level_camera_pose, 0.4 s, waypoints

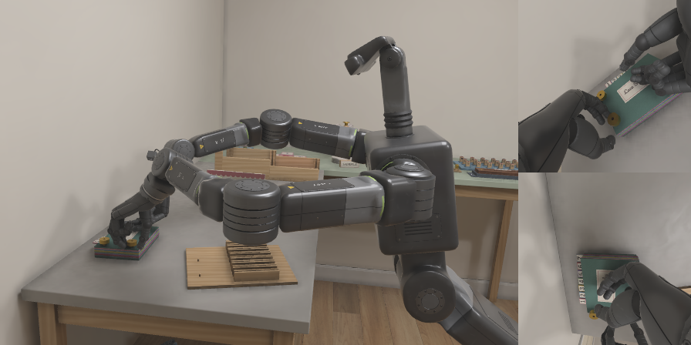R -323 409 1139, -66 32 -68, 22 95 23, 14, tips 15 33 124, 23 61 125, 7 63 126, -10 40 66, -21 39 60. L -283 429 1032, -1 100 0, 99 1 -17, 27, tips 14 -27 124, 24 -71 126, 7 -67 125, -10 -40 66, -22 -39 59. Base. Camera 477, 1 23 97, 100 -4 0
R419602535434532432522595523014t500500500i500500500m500500500r500500500l500500500 L429607508499600500599501483027t500500500i500500500m500500500r500500500l500500500 B500500500

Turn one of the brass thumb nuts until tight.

R419606535434531432522595523021t500499500m500512501l500499500 L430608516501600500598499482024i500508498 B500500501
